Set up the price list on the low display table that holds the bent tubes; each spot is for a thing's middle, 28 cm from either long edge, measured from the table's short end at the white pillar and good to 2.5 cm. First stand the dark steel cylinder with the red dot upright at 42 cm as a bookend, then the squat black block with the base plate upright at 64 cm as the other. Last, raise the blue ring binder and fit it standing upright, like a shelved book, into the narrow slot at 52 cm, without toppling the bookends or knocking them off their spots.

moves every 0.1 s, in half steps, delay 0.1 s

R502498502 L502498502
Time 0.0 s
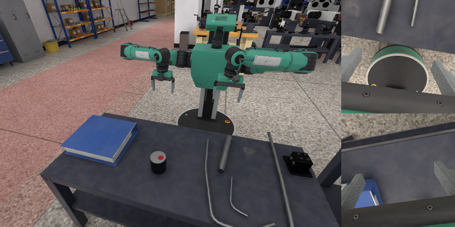C535 R490620489500600499596500473110e430579558 L572608442500600500404500528110e663565459

R502502502 L502502502
R502514500e501518496 L502514502e498518498
R502530500e501532496 L502532500e498534498
R502544500e500540498 L502544500e498544498
R502546502e500544498 L502546500e498546498
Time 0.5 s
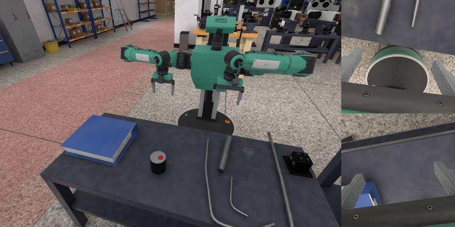C535 R491625489500600499596499473110e430583558 L572613442500600500404500528110e663569459

R502540502e500542498 L502540502e498544500
R500542502e500544498 L502542502e498546500
R500540500e501544496 L502542502e498546500
R502540500e501544496 L502542500e498546498
R502536500e501540496 L502536500e498540500
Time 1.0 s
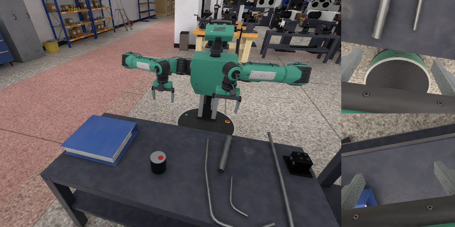C535 R490638489500600499596499473110e430595558 L572626442500600500404500528110e663581459

R502534502e500540498 L502534502e498540500
R502528502e502538498 L500528502e496538501
R502514502e503524496 L500514500e496524501
hold
hold
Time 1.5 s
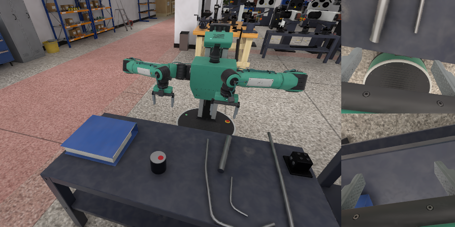C535 R490645489500600499596499473110e430604558 L572633442500600500404500528110e663590459

hold
hold
R501502480498504502500 L502500502
R502504458496508501500
R503506430496512503500
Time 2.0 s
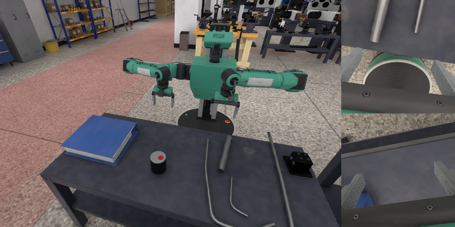C535 R490645486500600498596500471110e430604557 L572633442500600500404500528110e663590459

R502508409493516505500
R502510397493518505500e534490426
R502510393491518505500e538488426
R503510391491518505500e542492425
R503512389491518505500e544500425
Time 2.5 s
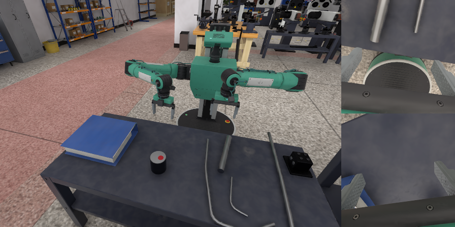C535 R490648460495600493590501456110e437602540 L572633442500600500404500528110e663590459

R501512389491520505500e548504426
R501510389489520505500e554502427
R501510391489518507500e558504429
R503510391491518507500e564508428
R503510391491520505500e570510429
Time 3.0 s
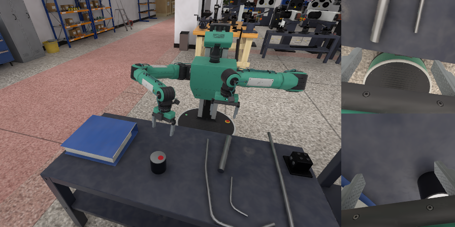C535 R490651430489599488581502441110e451602521 L572633442500600500404500528110e663590459

R501512391491520505500e578514428
R500510395491518507500e586518429
R501510403491516507500e590520433
R502506426491512505500
R500502452494510503500
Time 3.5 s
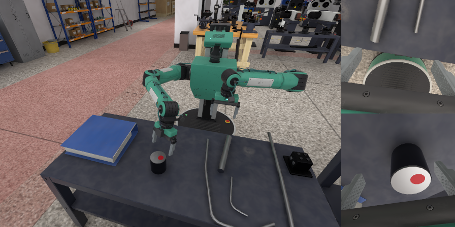C535 R490654402482597484569501428110e473605502 L572633442500600500404500528110e663590459

R499500476
hold
hold
hold
R500498502
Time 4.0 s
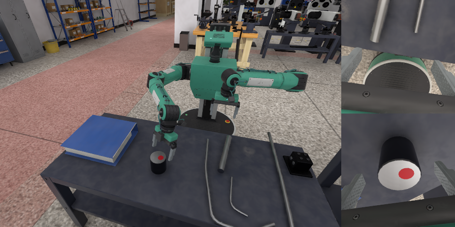C535 R490654397481596482567500426110e480607497 L572633442500600500404500528110e663590459

hold
R500496502
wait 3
R494508497
R487520492
R482540487
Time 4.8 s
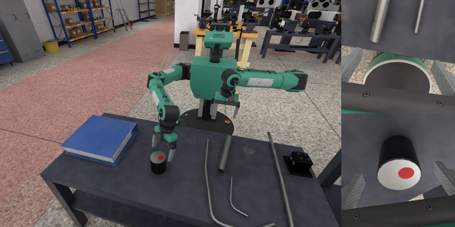C535 R489655396481596482567500426110e480607497 L572633442500600500404500528110e663590459

R480556483
R482562485
R485562490500500500500
R491546493
R494528497
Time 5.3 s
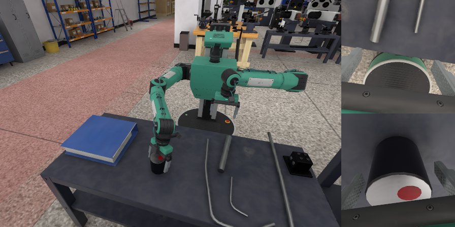C535 R484671392481597483567500426110e483617494 L572633442500600500404500528110e663590459

R498512500
hold
hold
hold
hold
R499498504500500500460
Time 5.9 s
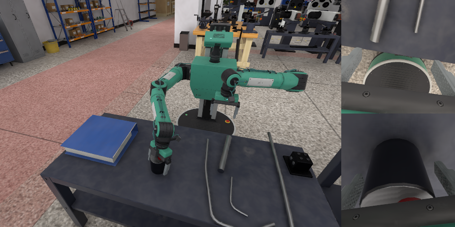C535 R484674391481597482567500426110e484619494 L572633442500600500404500528110e663590459

R499498504500500500460
R500498502500500500460
R500498502500500500460
R499498504500500500490e506496499
R492498511500500500490
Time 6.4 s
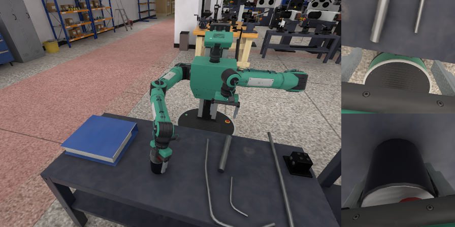C535 R484674392481597482567500426079e483619494 L572633442500600500404500528110e663590459

R483498522500500500490
R469496538
R455496550 L499496504
R443494561 L497496504
R441492565
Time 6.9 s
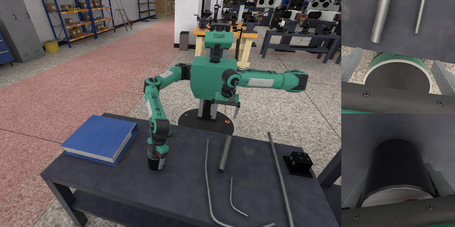C535 R479674399481597482568499426079e473617499 L572633442500600500404500528110e663590459

R443490563e437490548
R450488560e443486549
R450486560
R450484560 L501498504
R452482554
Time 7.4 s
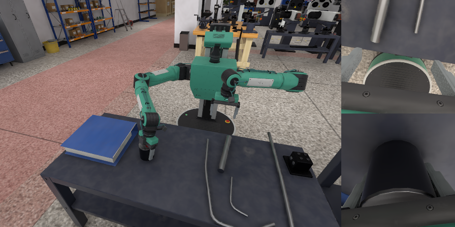C535 R466676414481597482567499426078e455615513 L572633442500600500404500528110e663590459

R457482551
R469480538
R478480527500502502500
R488480515
hold
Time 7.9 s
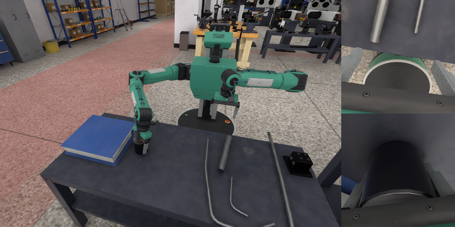C535 R458676424481597482567499426078e446615523 L572633442500600500404500528110e663590459

hold
hold
R502496502500500500500
hold
hold
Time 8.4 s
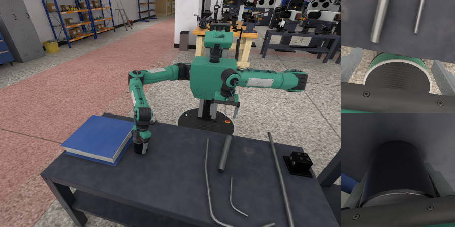C535 R457676424481597482567500426078e445615524 L572633442500600500404500528110e663590459

hold
R502498500500500500500
hold
hold
R500498502
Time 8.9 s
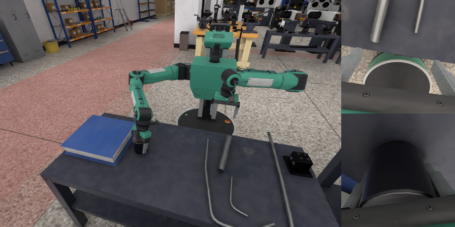C535 R457676424481597482568500426078e445615524 L572633442500600500404500528110e663590459

R500498502500500500518
L513500496
L530502488498500502500
R504480503 L556508477496498501500
R507454505500502502500 L579512468496498501500
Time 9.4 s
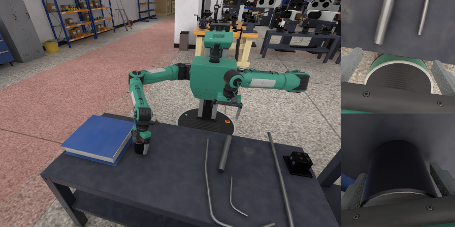C535 R457676424482597482568499426096e445615524 L576634440500600499404500528110e666591459

R511426512 L596514462494498501500e578520519
R514410516500502500500 L603516457494498501500e581518525
R510414515500512498500 L603516457494498501500
R501436510503526494500 L601516457494498501500
R491454507503534490500 L601518457494498501500
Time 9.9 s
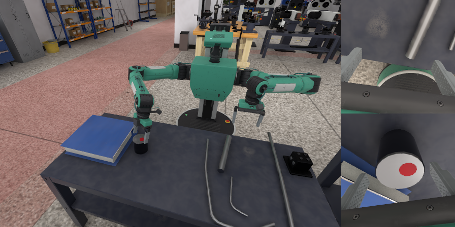C535 R459656427481597484562499422096e445608526 L602639429498600493403500526110e687597465

R487468504503534490500e511488491 L599516457494498501500
R483478504503536492500e511490491 L601516457494498501500
R486484502501536492500e512492485 L601516457494498501500
R484486502501536490500 L600516459494496501500
R481488504503536490500 L600516459494496501500e546520534
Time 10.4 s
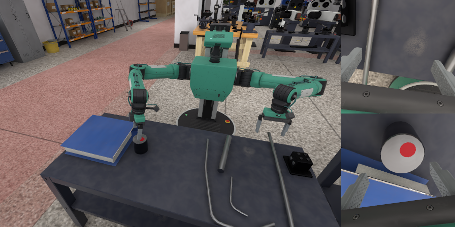C535 R456649428486599491533496406096e447604524 L629644416496599488403499524110e705605475

R484490502503536490500 L601516457494498501500e542518534
R484490500501536492500 L601516457492498501500e536518531
R484490500501536492500 L598516459
R484488502501536490500 L594514462494498499500
R484490502503534490500 L577512468494498499500
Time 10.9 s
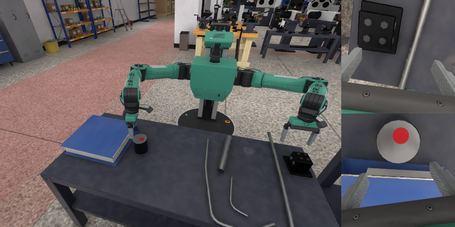C535 R451647428493600497498497400096e449604522 L657648404495598483403499522110e717610484

R484490502503534492500 L556508477496498501500
R486492502501528494500 L530502488
R490494501501518496500
R494496501500510498500 L500496502498500498500
hold
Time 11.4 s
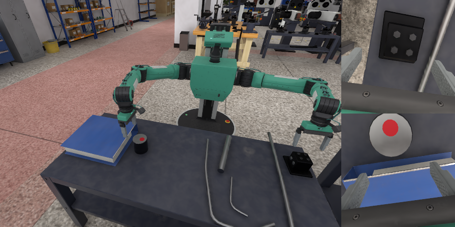C535 R448645428499600500473500404096e451604520 L667650400495598480402499521110e720613487

hold
hold
L500498502
hold
L500496502
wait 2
L498500502
L496512499
L493530495
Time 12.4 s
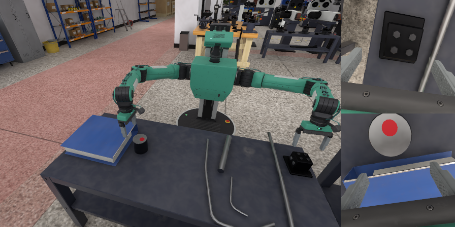C535 R447645428499600500473500404096e451604520 L667651399496598480402500521110e720613487

L487556488500498500500
L486574482e488512484
L490584483e488514484
L494576485e490518487
L497558490e490514487
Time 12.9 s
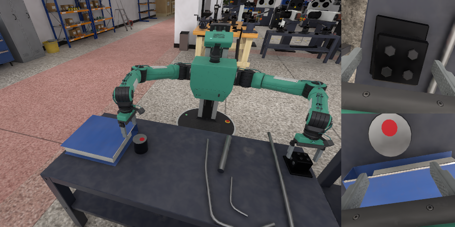C535 R447645428499600500473500404096e451604520 L664669395496598480402500521110e718616485

L499538494
L498516498
L500504500
hold
hold
hold
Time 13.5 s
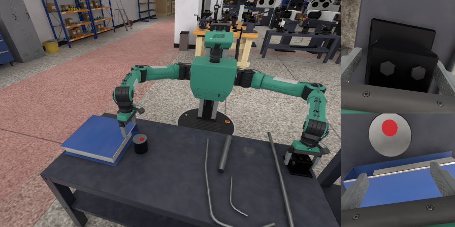C535 R447645428499600500473500404096e451604520 L664677394495598480402500521110e717619483

hold
L500498502500500500460
L500498502500500500460
L500498502500500500460
L500496502500500500460
L500496500498500500460
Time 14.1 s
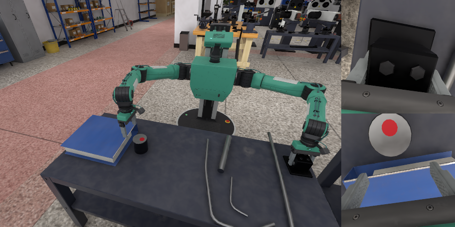C535 R447645428500600500473500404096e451604520 L664677394495598480402500521070e717619483

L500496500498500500490
L500492500500500502490
L502484500499500504490
L502478500501500508500
L502476500502500514500
L502472500503500523500
L504470501504498529500
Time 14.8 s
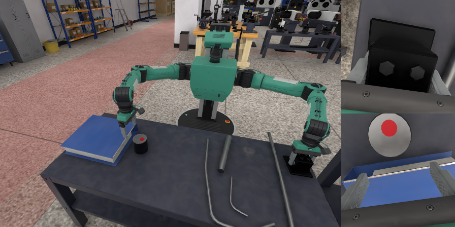C535 R447645428499600500473500404096e451604520 L664676394492598481402496521070e718619484

L506468499505498535500
L508468499507498539500
L508468499507500541500
L508468499507500541500
L510468499507498541500
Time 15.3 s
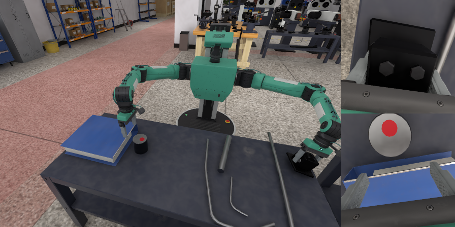C535 R448645428499600500473500404096e451604520 L666673393464592488408467520070e721622487

L510468499507498541500
L512462500505498539500
R499498504 L512464500505498539500
L514464500505498539500e497510494
L514464498505498539500e492508487
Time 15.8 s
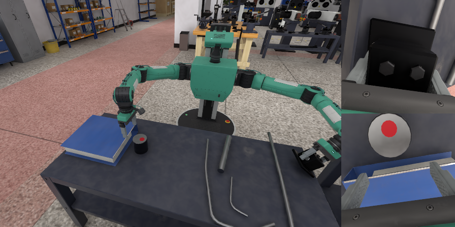C535 R448645427499600500473500404096e451604520 L669670393434574494426435515070e723626489

L514462500505500537500
L512456502506500533500
L512436502504500527500
L510412501502500518500
R497498506 L506408503500500514500
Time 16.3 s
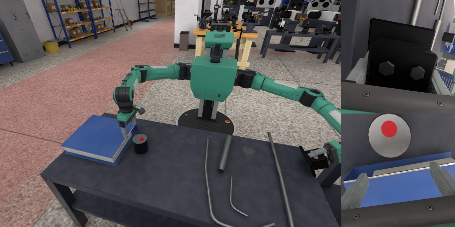C535 R448645427499600500473500404096e451604520 L673664392415552498448415510070e721629487

L501426504
L502450502499498508500
hold
L501476504
hold
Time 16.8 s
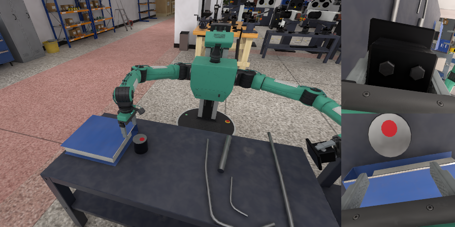C535 R448645427499600500473500404096e451604520 L674653391412547497453412510070e721628487

hold
hold
L501478506501500504500
L499474506
L497472506
